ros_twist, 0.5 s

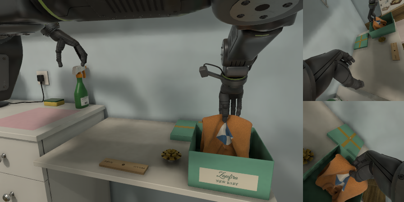R 509 -428 144, -19 -5 -98, 95 23 -20, 1, tips 12 36 102, 18 49 105, 4 50 105, -11 46 103, -23 47 92. L 383 72 312, 0 0 -100, -80 61 0, 59, tips 12 -3 105, 18 -75 106, 3 -75 105, -11 -76 103, -23 -77 91. Base. Camera -58 -512 326, 84 50 -22, 50 -86 -2

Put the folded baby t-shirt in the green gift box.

right_twist: {linear: {x: 0.031, y: 0.008, z: -0.031}, angular: {x: 0.04, y: -0.14, z: -0.03}}
right_gripper: {position: 0.000}
right_thumb: {thumb_x: 0.000, thumb_y: 0.000, thumb_z: 0.000}
right_index: {index_x: 0.000, index_y: 0.000, index_z: 0.000}
right_middle: {middle_x: 0.000, middle_y: 0.000, middle_z: 0.000}
right_ring: {ring_x: 0.000, ring_y: 0.000, ring_z: 0.000}
right_little: {little_x: 0.000, little_y: 0.000, little_z: 0.000}
left_twist: {linear: {x: 0.000, y: 0.000, z: 0.000}, angular: {x: 0.00, y: 0.00, z: 0.00}}
left_gripper: {position: 0.059}
left_thumb: {thumb_x: 0.000, thumb_y: 0.000, thumb_z: 0.000}
left_index: {index_x: 0.000, index_y: 0.000, index_z: 0.000}
left_middle: {middle_x: 0.000, middle_y: 0.000, middle_z: 0.000}
left_ring: {ring_x: 0.000, ring_y: 0.000, ring_z: 0.000}
left_little: {little_x: 0.000, little_y: 0.000, little_z: 0.000}
cmd_vel: {linear: {x: 0.000, y: 0.000}, angular: {z: 0.000}}
